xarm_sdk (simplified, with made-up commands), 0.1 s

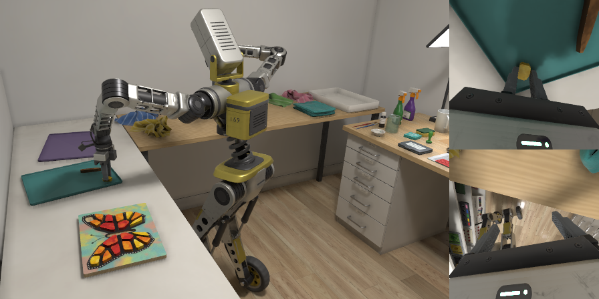R 320 -338 257, 0 0 -100, 0 -100 0, 110. L 346 416 27, 0 0 -100, 54 -84 0, 24. Base. Camera -872 1253 750, 54 -74 -39, -80 -60 1
right.set_servo_cartesian([320.4, -337.7, 256.8, 180.0, 0.0, -0.1])
right.set_gripper_position(850)
left.set_servo_cartesian([346.3, 416.3, 27.2, 179.8, -0.2, 32.8])
left.set_gripper_position(185)
base.move(0.0, 0.0, 0.0)

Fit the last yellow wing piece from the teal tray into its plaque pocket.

left.set_servo_cartesian([346.2, 416.3, 27.1, 179.7, -0.1, 32.9])
left.set_gripper_position(147)
base.move(0.1, 0.0, 0.0)
